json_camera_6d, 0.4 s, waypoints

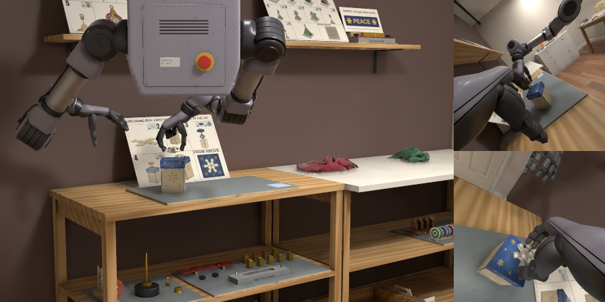R -199 -13 2397, -1 97 26, -100 0 -3, 49, tips 15 13 124, 23 79 125, 5 76 125, -12 43 56, -28 40 51. L -401 -54 2255, 38 88 28, -82 46 -33, 96, tips 15 12 123, 26 -106 124, 5 -106 125, -16 -106 122, -40 -101 104. Base. Camera 443, 0 -99 -12
{"right": {"position": [-0.199, -0.013, 2.397], "rotation": [0.028, 0.256, -0.966, -1.000, 0.002, -0.028], "gripper": 0.049, "thumb": [0.015, 0.013, 0.124], "index": [0.023, 0.079, 0.125], "middle": [0.005, 0.076, 0.125], "ring": [-0.012, 0.043, 0.056], "little": [-0.028, 0.040, 0.051]}, "left": {"position": [-0.401, -0.054, 2.255], "rotation": [0.420, 0.105, -0.902, -0.823, 0.463, -0.329], "gripper": 0.096, "thumb": [0.015, 0.012, 0.123], "index": [0.026, -0.106, 0.124], "middle": [0.005, -0.106, 0.125], "ring": [-0.016, -0.106, 0.122], "little": [-0.040, -0.101, 0.104]}, "base": [0.000, 0.000, 0.000]}

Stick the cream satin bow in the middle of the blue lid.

{"right": {"position": [-0.197, 0.014, 2.397], "rotation": [0.014, 0.256, -0.967, -1.000, 0.006, -0.013], "gripper": 0.034, "thumb": [0.016, 0.025, 0.123], "index": [0.023, 0.072, 0.125], "middle": [0.004, 0.071, 0.124], "ring": [-0.012, 0.042, 0.056], "little": [-0.027, 0.040, 0.051]}, "left": {"position": [-0.401, -0.054, 2.255], "rotation": [0.420, 0.105, -0.902, -0.823, 0.463, -0.329], "gripper": 0.096, "thumb": [0.015, 0.013, 0.123], "index": [0.026, -0.107, 0.124], "middle": [0.005, -0.106, 0.125], "ring": [-0.016, -0.106, 0.122], "little": [-0.040, -0.102, 0.103]}, "base": [0.000, 0.000, 0.000]}
